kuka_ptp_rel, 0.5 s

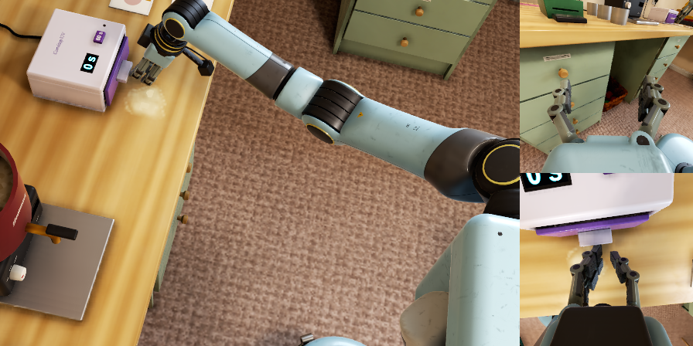R joints 54 29 45 24 -76 -15, 669 -532 813, 38 -3 -93, -9 -100 0, 14. L joints -22 35 92 -36 38 -114, 403 314 728, 79 -59 -14, -58 -81 9, 104. Torso joints 381. Camera 412 277 1997, -2 -48 -88, -97 -19 12

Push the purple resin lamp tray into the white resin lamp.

R: PTP_REL {A1 -8.99, A2 4.07, A3 16.23, A4 4.94, A5 -7.10, A6 5.30}
R: GRIP(56.7)
